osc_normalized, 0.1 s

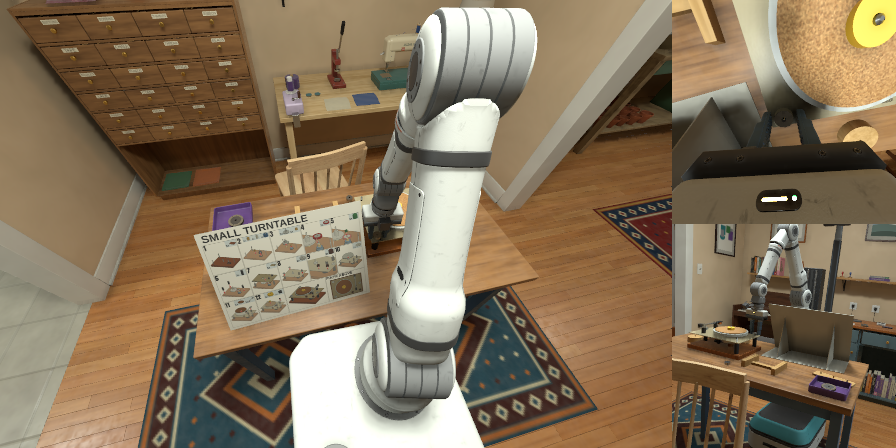R 437 -80 903, 0 0 -100, -8 -100 0, 35. Base. Head -11 51. Camera -2 136 1546, 61 -11 -78, -18 -98 0

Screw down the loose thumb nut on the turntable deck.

[0.000, 0.000, 0.000, 0.000, 0.000, 0.308, 0.36, 0.000, 0.000, 0.000, 0.000, 0.000]
